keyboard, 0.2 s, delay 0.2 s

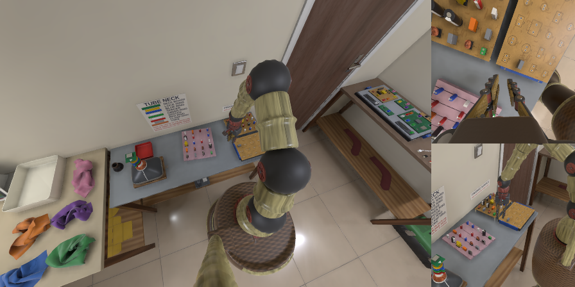R 117 898 526, 0 100 1, 67 0 -75, 21. Camera 998, 0 88 48, 100 0 0

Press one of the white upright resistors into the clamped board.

> a42 w9 q15
